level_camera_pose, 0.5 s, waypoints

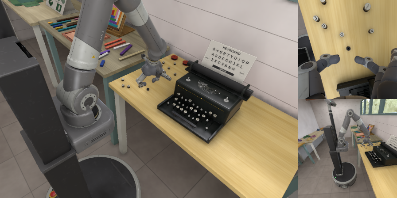R 35 715 929, -8 97 21, 86 -5 52, 40, tips 0 -33 158, 30 124 157, 0 30 160, -30 126 156. Base. Camera 784, 3 67 74, 100 -5 0
R509679482492597521586495552040t500500500i500500500m500500500r500500500 B500500500

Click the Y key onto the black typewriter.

R509682482500600501585500552041i500499501m500501499r500499501
